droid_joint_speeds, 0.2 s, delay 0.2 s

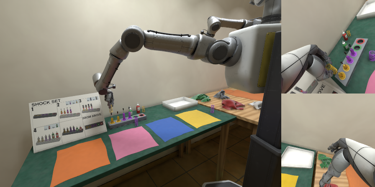R joints 106 41 -65 98 -104 94 -101, 561 31 498, 0 0 -100, 100 0 0, 104, tips 9 -10 133, 25 112 135, 7 113 135, -11 113 131. L joints 7 107 -75 73 29 37 68, 355 815 174, 0 0 -100, -100 8 0, 17, tips 16 -32 134, 26 -66 135, 7 -66 136, -11 -46 61. Torso joints 794. Base. Camera -537 626 482, 97 -4 -25, -6 -100 -6

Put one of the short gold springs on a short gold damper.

[0.00, 0.00, 0.00, 0.00, 0.00, 0.00, 0.00, 0.00, 0.000, 0.000, 0.000, 0.000, 0.000, 0.000, 0.000, 0.000, 0.000, 0.000, 0.000, 0.000, -0.02, -0.10, 0.03, 0.00, 0.04, -0.12, -0.12, 0.97, 0.000, 0.000, 0.000, 0.000, 0.000, 0.000, 0.000, 0.000, 0.000, 0.000, 0.000, 0.000, 0.000, 0.000, 0.000, 0.00]
